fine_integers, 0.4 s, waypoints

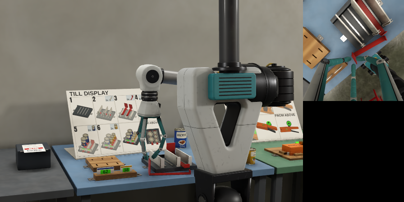R 440 10 891, 0 0 -100, -98 -20 0, 20, tips 0 -16 200, 14 9 199, -14 8 200. Base. Camera -892 672 1298, 89 -44 -14, -45 -89 2
43951,965,89137,24304,-19821,-11,1965,0,-1594,19966,1420,859,19917,-1398,805,19954,0,0,0

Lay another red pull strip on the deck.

43958,986,87495,24449,-19761,-25,639,0,-795,19963,1008,589,19914,-756,372,19952,4,6,0
